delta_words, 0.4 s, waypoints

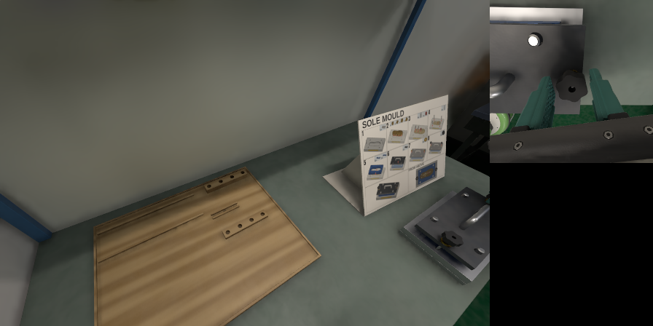R 721 446 348, 0 100 0, 77 0 64, 44. Base. Head -35 42. Camera 540, 0 67 74, 100 0 0

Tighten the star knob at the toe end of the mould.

R up 53 tipaway 0 B500500500 E501500
